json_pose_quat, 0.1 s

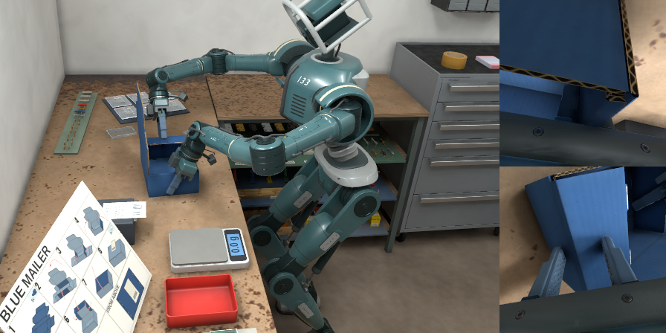R 534 -112 84, -2 64 -77, -3 77 64, 45. L 537 116 22, 46 1 -89, -4 100 0, 10. Base. Camera 690 1509 913, -24 -83 -50, -97 24 6
{"right": {"position": [0.534, -0.112, 0.084], "rotation": [0.004, 0.017, -0.941, -0.339], "gripper": 0.045}, "left": {"position": [0.537, 0.116, 0.022], "rotation": [0.234, -0.017, 0.972, 0.003], "gripper": 0.010}, "base": [0.000, 0.000, 0.000]}

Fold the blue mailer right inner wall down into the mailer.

{"right": {"position": [0.535, -0.114, 0.084], "rotation": [0.005, 0.017, -0.941, -0.337]}, "left": {"position": [0.537, 0.115, 0.016], "rotation": [0.240, -0.019, 0.971, 0.003], "gripper": 0.009}}
